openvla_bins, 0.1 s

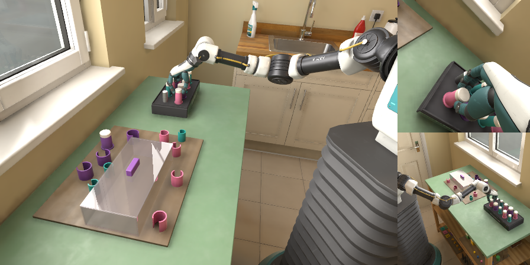R -88 -185 1189, -5 83 55, -99 -11 8, 23, tips 15 27 124, 24 66 125, 6 66 125, -10 43 56, -22 42 51. Base. Camera 616, 5 -83 -55

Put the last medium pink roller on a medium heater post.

128 128 128 128 128 128 23 128 128 128 128 128 128 128 128 128 128 128 128 128 128 128 128 128 128
